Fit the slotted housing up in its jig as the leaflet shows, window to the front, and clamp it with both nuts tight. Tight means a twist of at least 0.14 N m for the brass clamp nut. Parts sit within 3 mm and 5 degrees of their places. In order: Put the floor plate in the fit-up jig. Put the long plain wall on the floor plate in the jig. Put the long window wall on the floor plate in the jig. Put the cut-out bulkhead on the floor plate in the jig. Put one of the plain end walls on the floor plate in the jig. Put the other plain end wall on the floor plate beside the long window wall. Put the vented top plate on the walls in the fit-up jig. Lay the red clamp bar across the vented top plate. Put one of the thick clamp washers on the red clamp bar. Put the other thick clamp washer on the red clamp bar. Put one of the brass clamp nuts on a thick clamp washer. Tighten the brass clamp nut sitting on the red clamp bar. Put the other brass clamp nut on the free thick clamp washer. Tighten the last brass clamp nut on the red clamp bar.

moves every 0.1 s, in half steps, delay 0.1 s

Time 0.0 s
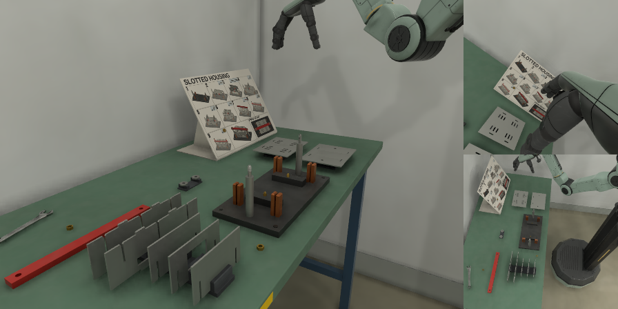C519 R549504526500600500418500557115t519487648i527625649m505626650r484626645e604500452

hold
B496500500
B486500500
B472500500
B460500500
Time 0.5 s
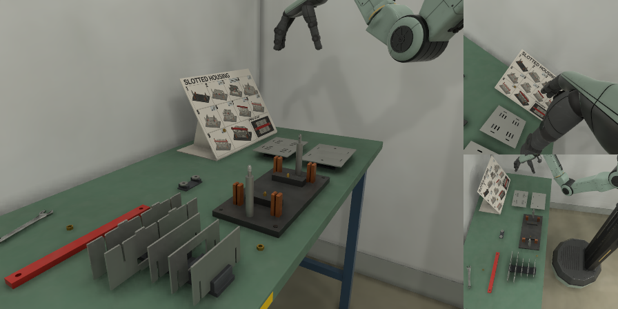C519 R553505524501600500418501557115t519487648i527625649m505626650r484626645e609500449

B453500500
B450500500
B451500499
B456500499
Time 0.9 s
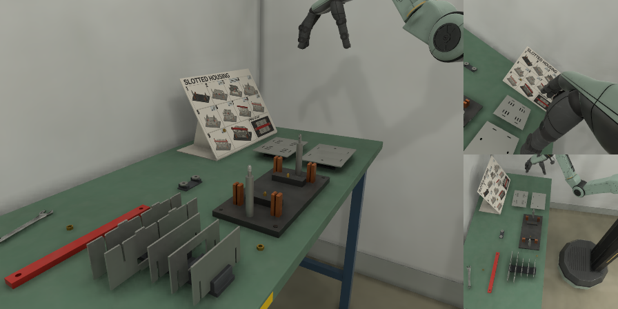C519 R574504509500600500418500557115t519487648i527625649m505626650r484626645e626500436

B465500500
B478500500
hold
hold
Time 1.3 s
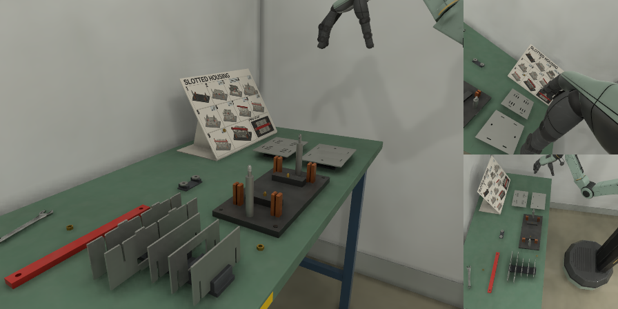C519 R582503504500600500418499557115t519487648i527625649m505626650r484626645e635501430

hold
hold
hold
hold
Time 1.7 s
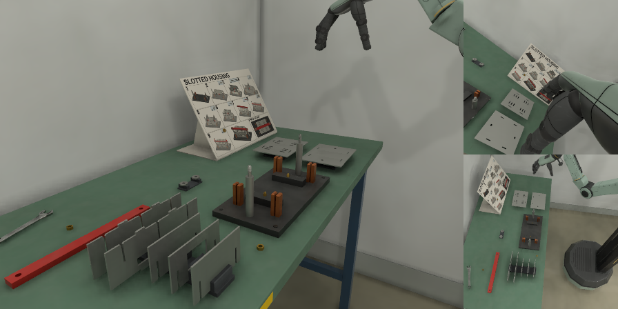C519 R581504505500600500418500557115t519487648i527625649m505626650r484626645e634500431

hold
hold
hold
hold
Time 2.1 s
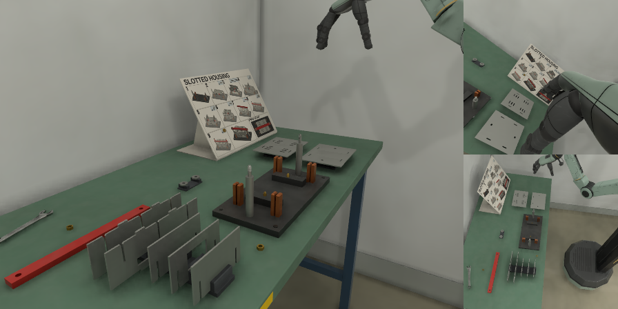C519 R580504505500600500418500557115t519487648i527625649m505626650r484626645e635501431

R508520494504498507500t500502501i500498501m500498500r500498500
R514544489511496514500t500505501i500495501m500494500r500495500
R518570484516496518500t500508501i500492501m500491500r500492500
R520584483518494524500t500510500i500491500m500490500r500490500
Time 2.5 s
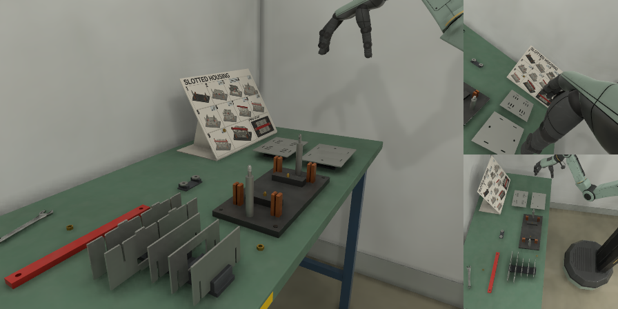C519 R583515503489599509417486554104t520494649i527617650m505618650r484619645e641509422

R523596480520494528500t500510500i500490500m500490500r500489500
R524600479521494530500t500510500i500490500m500490500r500489500
R527604479523494528500t500510500i500490500m500490500r500490500
R527608479524492530500t500511500i500490500m500489500r500490500
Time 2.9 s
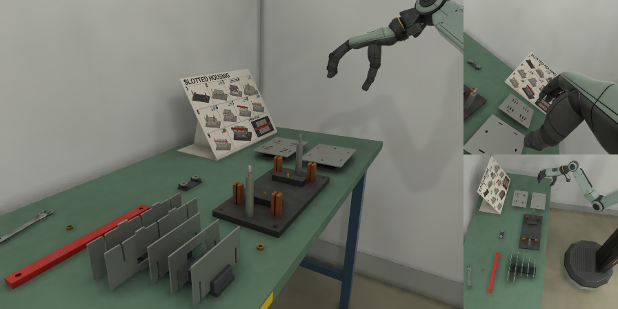C519 R586534500470593521420463547081t520506649i527605650m505606650r484606645e653521400

R523602480523492528500t500511500i500490500m500489500r500490500
R520590483520496525500t500511500i500490500m500489500r500489500
R520582486517496523500t500510500i500489500m500490500r500489500
R518580487516496521500t500509500i500489500m500490500r500489500
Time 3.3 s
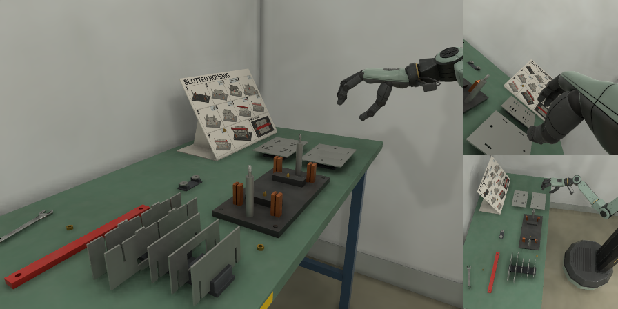C519 R590553496452581533427442536053t520520649i527592650m505592650r484593645e658525387

R516578487514496520500t500509500i500489500m500489500r500490500
R514576489513496518500t500509500i500490500m500489500r500490500
R510570493513496516500t500510500m500493500r500495500
R506568494511496511500t500509500i500494500m500495500r500495500
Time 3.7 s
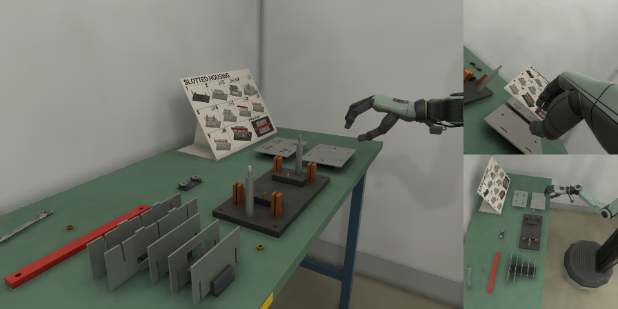C519 R593571494439568540436427526027t520533649i527579650m505579650r484580645e660525387

R503566497508498508500t500504500m500496500r500496500
R499558501506498506500t500500499m500499500r500496500
R494548503503498503500t500507498i500495498m500497499
R496528501t500502500i500500499m500499500
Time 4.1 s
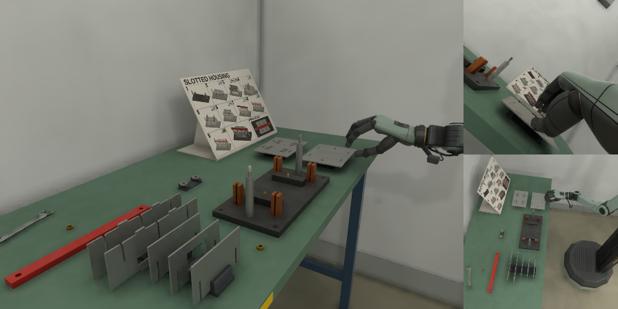C519 R593582494435564542439424522020t520536648i527574650m505576650r484576645e659523396

Ri500501500
R500500500
hold
R499502501
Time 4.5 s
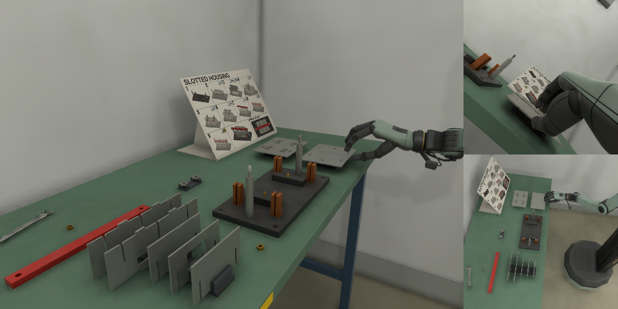C519 R592583494435564542439424522019t520537649i527575650m505575650r484576645e659523397

R494510506
R489518511
R484520516
R482518518
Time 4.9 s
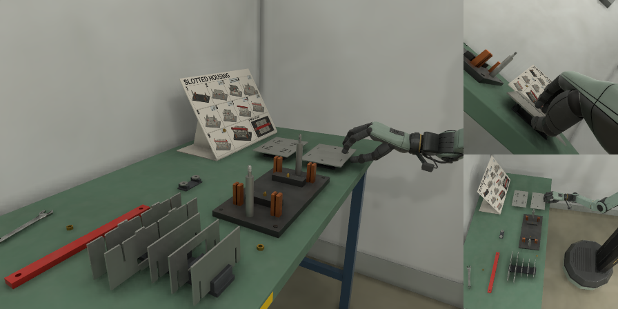C519 R590586497435564542439424522019t520537649i527575650m505575650r484576645e657521403

R477512517499502499500
R477504514
R486500508
hold
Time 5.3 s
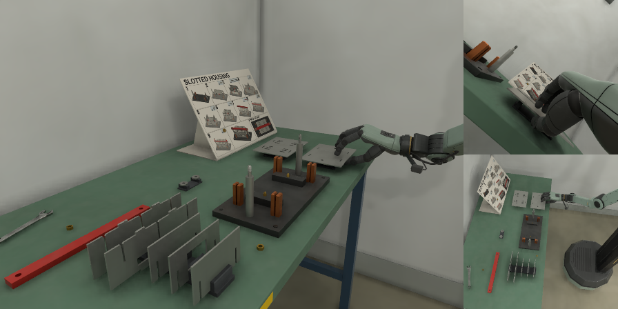C519 R586588500436565542439424524020t520536649i527575650m505575650r484576645e655518409

hold
hold
Rt500501500i500497500m500496500r500496500
Ri500495500m500495500r500495500
Ri500495500m500495500r500495500
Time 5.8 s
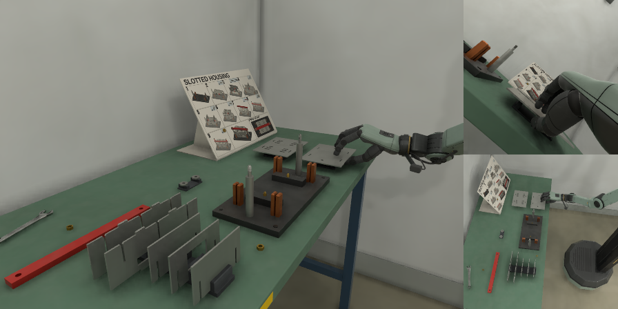C519 R586588500436565542439424523018t520535649i527573650m505572650r484573646e655518409

Ri500495500m500495500r500495500
Ri500495500m500495500r500495500
Ri500495500m500495500r500495500
Rt500503499i500499499m500499499r500494500
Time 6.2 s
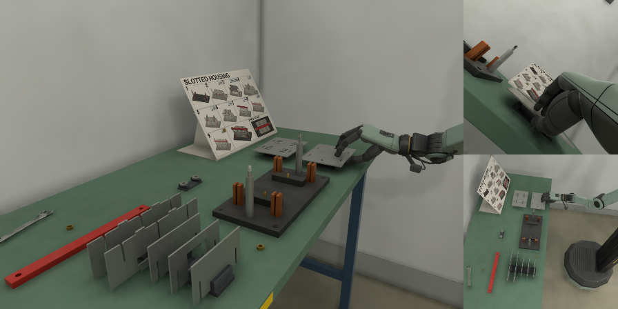C519 R586588500436564542439424523013t520535649i527568651m505567651r484566646e655518409

Rt501519495i500492497m500496498
Rt503534487i499483492m501492495
Rt505543481i499477490m501487494
R499494501t504538483i499476489m501485493
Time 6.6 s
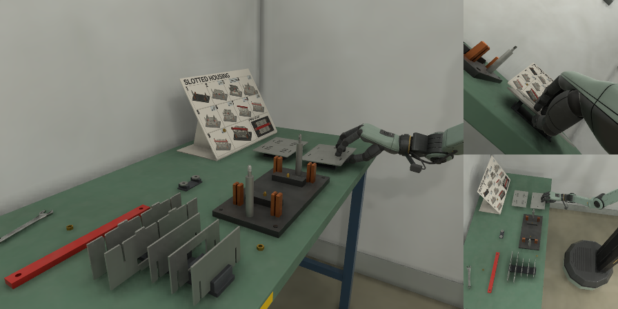C519 R586587500435563542440423523005t520544646i526568650m505568650r484562646e655518409

R497480503t504532486m501484492
R490462507i502474488m501483491r501494497
R480438514t504527487m500485492r501495498
R467422521t504530486i501474488m500486493r500496498
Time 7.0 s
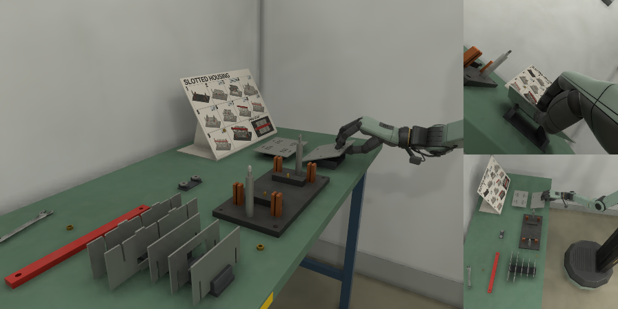C519 R583576502436564542439424523000t520548646i525563649m505561648r484559644e655521402

R458420528500500500500t504531485m501489495
R466422523500502500500
R493418507501508501500t503531485r501496498
R516420493501512501500
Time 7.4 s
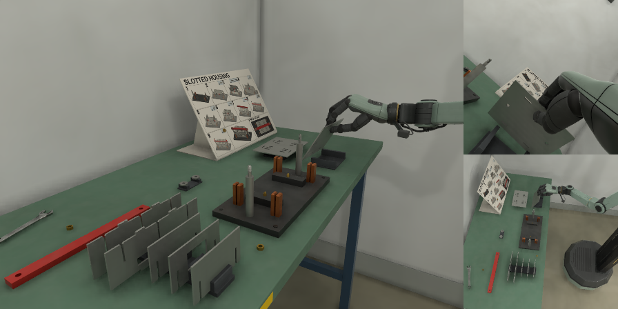C519 R578560506438565543439425526000t521548646i527564650m506561649r484559644e654522398

R527424484501518501500
R534426483503524503500t501530486
R538426482503528503500
R540422483501530501500
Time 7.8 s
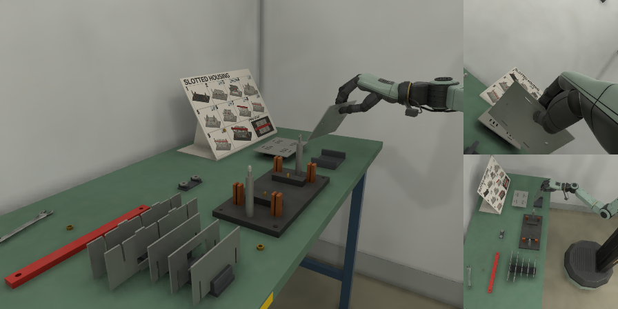C519 R585546503446565553444425535000t521548646i527564650m506561649r484559644e658526383

R537426483501528501500
R530440484503522503500
R518460490503514503500
R507480496
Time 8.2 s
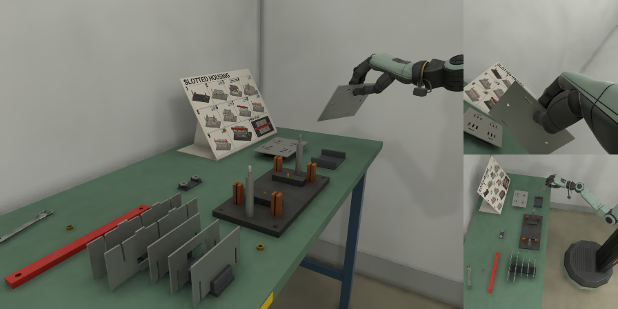C519 R592534500455565561451424543000t521548646i527564650m506561649r484559644e660527373

hold
R500498500
Rt500529487i499474487r501496498
hold
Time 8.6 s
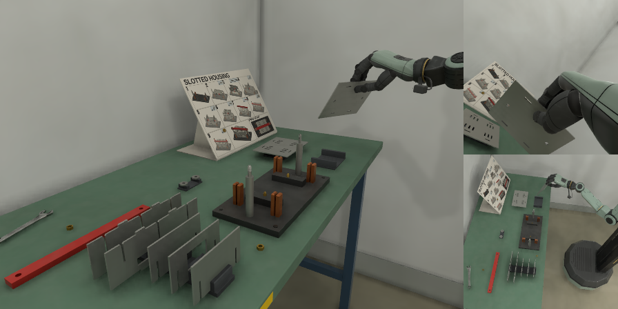C519 R592534501455564562451424543000t521548646i527564650m506561649r485559644e660527373

hold
R503496497
hold
hold
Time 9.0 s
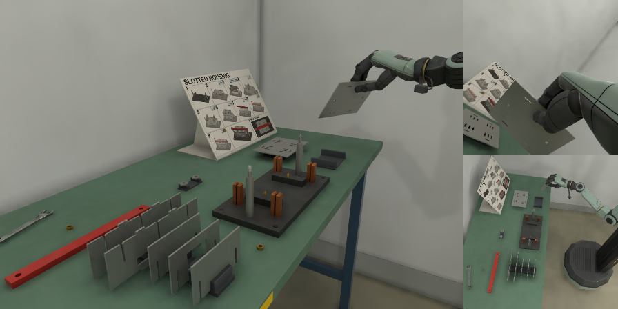C519 R592533500455564562451424543000t521548646i527564650m506561649r485559644e660527373

hold
B500500502
B501500509
B503500520
R497496497t499529487 B506500531
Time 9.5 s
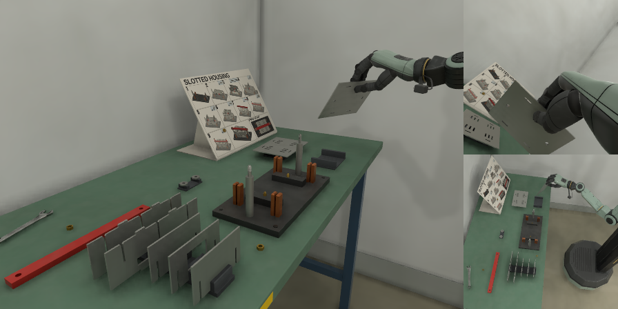C519 R590533499454564561451424543000t521548646i527564650m506561649r485559644e659527373

B507500540
B508500548
R499498496 B509500555
B510501560
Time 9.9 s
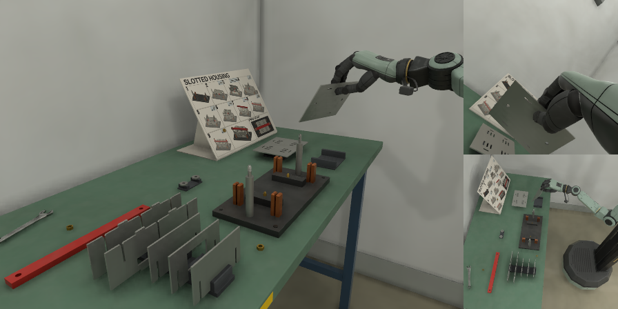C519 R565533486445564553445424535000t521548646i527564650m506561649r485559644e654527372

R500496497 B510501562
B510501561
Rt498528487i499473486r500495497 B510501560
B510501557
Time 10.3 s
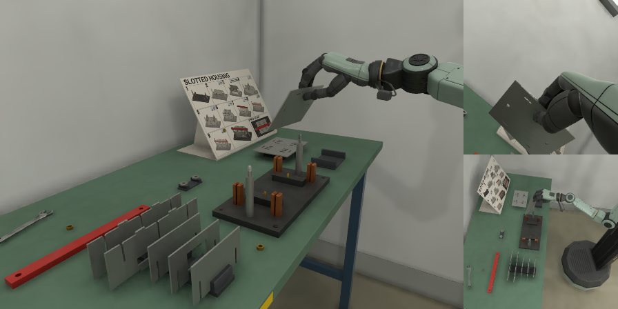C519 R542533467437564543440424525000t521548646i527564650m506561649r485559644e648527369

B509500551
B507500542
R503496500 B506500534
R504496501 B504500525
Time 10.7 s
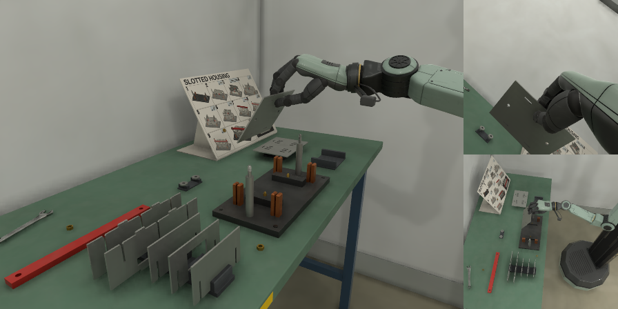C519 R524533447432564534437424516000t521548646i526564650m506561649r484558644e643527366

B502500514
R504496501
hold
Rt497528488
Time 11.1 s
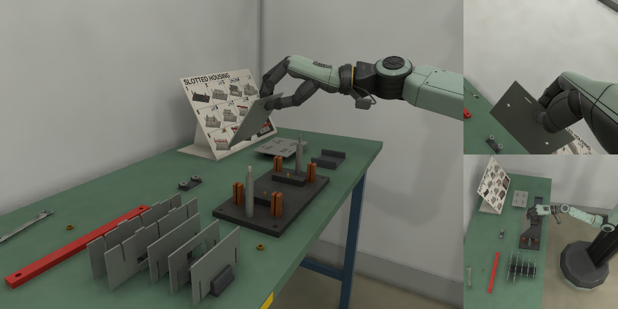C519 R520533443430564531436424513000t521548646i526564650m506561649r484558644e643527366

hold
hold
R510512499501506501500
R520528500501512501500
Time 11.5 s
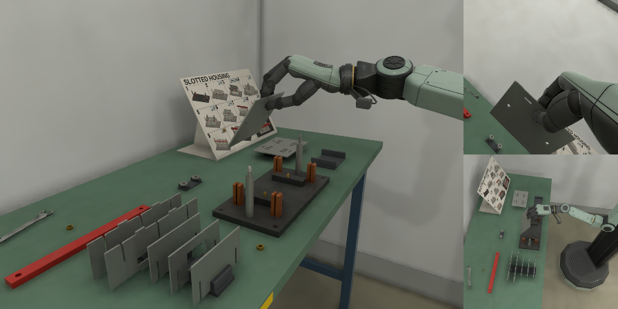C519 R520534443430564532436424514000t521548647i526564650m506561649r484558644e643527365

R525546500500518500500
R525552500500520500500
R520550497501514501500
R513538499501508501500
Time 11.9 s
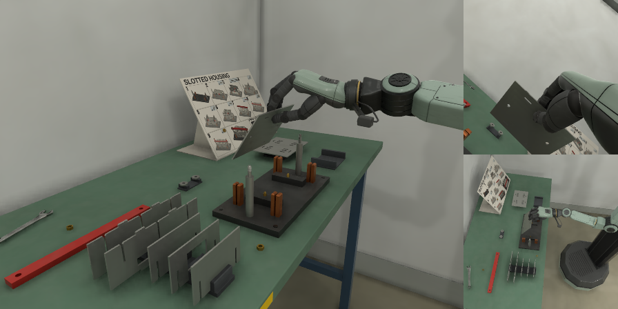C519 R526544443435564540439424522000t521548647i526564650m506561649r484558644e648527361

R506520500
hold
R501498499t496527487i499472485
hold
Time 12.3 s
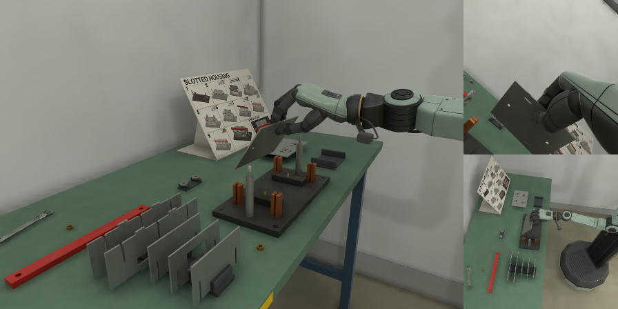C519 R527549444436564542439424523000t521547647i527564650m506561649r484558644e648527361

hold
hold
hold
R499494499
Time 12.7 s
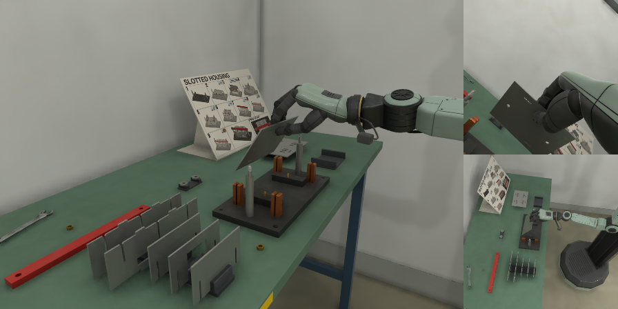C519 R527549444436564542439424523000t521547647i527564650m506561649r484558644e648527360

hold
hold
hold
R506514497503496500500
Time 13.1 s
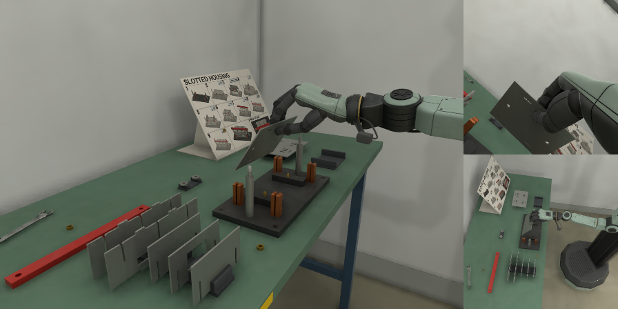C519 R526549443436564542439424523000t521547647i527564650m506561649r484558644e648527361

R510534496504492499500
R508544497504494499500
R504546499503496500500
R501552499
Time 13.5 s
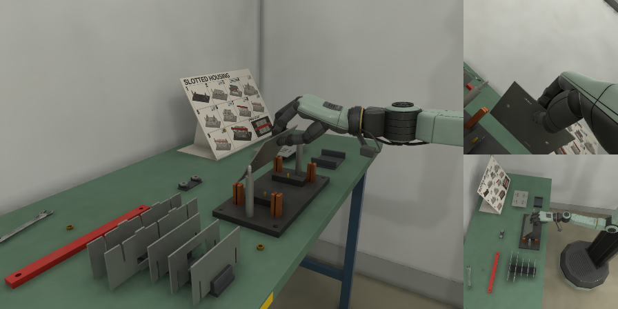C519 R528560443435564540437424518000t521547647i527564650m506561649r484558644e648527361

R503552497500500500500
R513546490
R524540484
R531538480
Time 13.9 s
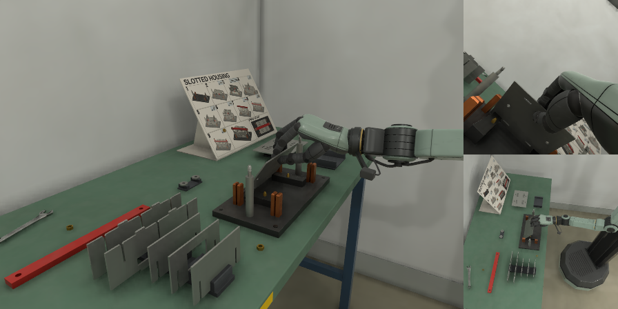C519 R530569441435564540437424519000t521547647i527564650m506561649r484558643e648527361

R530540479
R525540483
R518538487
R511524492t496531486m500492495r501499500
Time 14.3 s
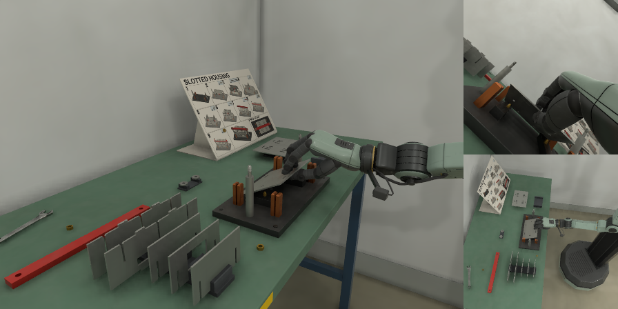C519 R535577438434563541438424519000t520544648i527562649m506560648r485555642e649527359

Ri498475487m500492496r500501501
hold
hold
R503508494500504497500
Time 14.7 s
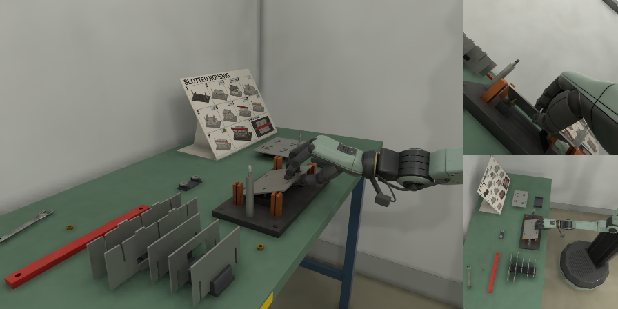C519 R535578438434563541438424519000t520544648i528562649m506560648r485556643e649527359

R506516492500506497500
R507520490
R506524492500502494500
R504528493
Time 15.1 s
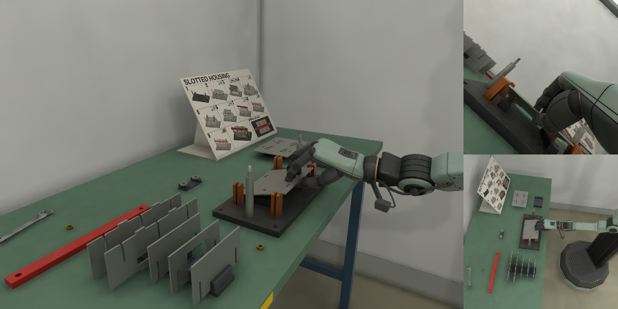C519 R536580437435562544440423520000t520543648i528562649m506561648r485556643e650527359

R504528493
hold
Rt497535484i498475487m500491496
hold
